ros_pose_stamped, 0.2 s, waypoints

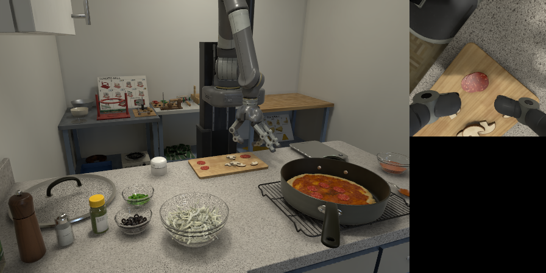R 392 -36 982, 0 0 -100, 78 63 0, 38, tips 0 -31 158, 30 125 157, 0 30 160, -30 124 157. Base. Camera 1430 -557 1415, -90 28 -33, 30 95 0
pose: {position: {x: 0.3915, y: -0.0356, z: 0.9822}, orientation: {x: 0.432, y: 0.902, z: -0.001, w: 0.002}}
gripper: {position: 0.0377}
thumb: {thumb_x: 0.0000, thumb_y: -0.0315, thumb_z: 0.1578}
index: {index_x: 0.0303, index_y: 0.1247, index_z: 0.1570}
middle: {middle_x: 0.0000, middle_y: 0.0295, middle_z: 0.1600}
ring: {ring_x: -0.0303, ring_y: 0.1242, ring_z: 0.1569}
base: {forward: 0.0000, left: 0.0000, turn_left: 0.000}

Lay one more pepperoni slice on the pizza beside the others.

pose: {position: {x: 0.3918, y: -0.0347, z: 0.9717}, orientation: {x: 0.412, y: 0.911, z: -0.001, w: 0.002}}
gripper: {position: 0.0380}
thumb: {thumb_x: 0.0000, thumb_y: -0.0318, thumb_z: 0.1579}
index: {index_x: 0.0303, index_y: 0.1246, index_z: 0.1570}
middle: {middle_x: 0.0000, middle_y: 0.0301, middle_z: 0.1599}
base: {forward: 0.0002, left: 0.0000, turn_left: 0.000}
